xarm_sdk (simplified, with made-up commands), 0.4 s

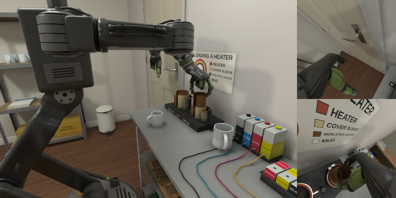R 581 -72 154, 2 1 -100, 56 -83 0, 58, tips 14 9 124, 24 82 126, 6 82 125, -10 42 57, -22 42 52. L 513 286 196, 0 1 -100, -41 -91 0, 93, tips 15 7 124, 24 -101 125, 6 -101 125, -10 -40 66, -21 -39 59. Base. Camera 100 -707 394, 30 90 -32, 94 -33 -5
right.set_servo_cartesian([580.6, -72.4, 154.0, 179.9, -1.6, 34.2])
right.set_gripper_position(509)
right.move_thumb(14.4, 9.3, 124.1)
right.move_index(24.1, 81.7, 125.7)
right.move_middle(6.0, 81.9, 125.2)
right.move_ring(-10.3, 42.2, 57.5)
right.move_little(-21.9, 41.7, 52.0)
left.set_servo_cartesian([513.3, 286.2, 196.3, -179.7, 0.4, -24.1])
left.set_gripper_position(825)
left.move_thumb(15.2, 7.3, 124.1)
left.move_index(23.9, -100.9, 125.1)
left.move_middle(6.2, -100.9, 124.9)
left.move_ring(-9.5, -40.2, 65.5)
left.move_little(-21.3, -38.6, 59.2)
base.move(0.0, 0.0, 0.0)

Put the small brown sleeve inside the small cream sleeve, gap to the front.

right.set_servo_cartesian([581.3, -72.2, 117.7, 179.8, -0.8, 34.2])
right.set_gripper_position(378)
right.move_thumb(15.1, 16.5, 124.6)
right.move_index(23.1, 78.7, 124.7)
right.move_middle(6.0, 78.8, 124.6)
right.move_ring(-10.6, 41.7, 57.4)
right.move_little(-21.3, 40.9, 52.7)
left.set_servo_cartesian([513.4, 286.4, 196.2, -179.7, 0.4, -24.1])
left.set_gripper_position(830)
left.move_thumb(15.2, 8.1, 124.1)
left.move_index(23.9, -100.5, 125.1)
left.move_middle(6.1, -101.6, 124.8)
left.move_ring(-9.6, -40.2, 65.6)
left.move_little(-20.7, -38.5, 59.0)
base.move(-0.1, 0.0, 0.0)
